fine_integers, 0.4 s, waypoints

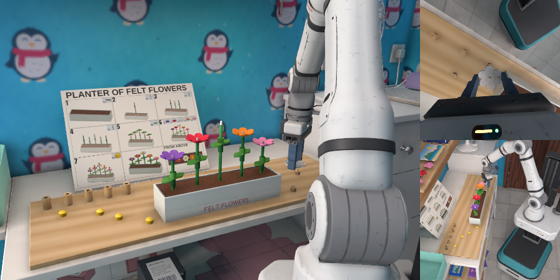R 11 -471 102, 0 -1 -100, 51 86 -1, 50. Base. Camera 269 420 454, -2 -95 -31, -100 2 1
1140,-47062,10189,8290,30286,-117,5026,0,0,0

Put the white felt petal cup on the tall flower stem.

5356,-45823,21112,1318,31346,-98,5005,-3,-3,3
